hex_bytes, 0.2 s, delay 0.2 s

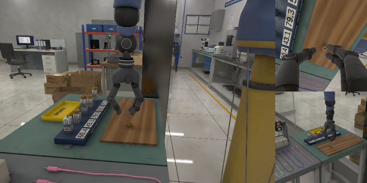R -42 286 644, -1 100 0, 97 1 25, 31, tips 0 -27 176, 15 26 178, -15 26 178. Base. Camera 373, 1 31 95, 100 -3 0

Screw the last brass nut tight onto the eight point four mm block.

7DD82282E7FE7FF77FCC1800800800800800800800800800800800800
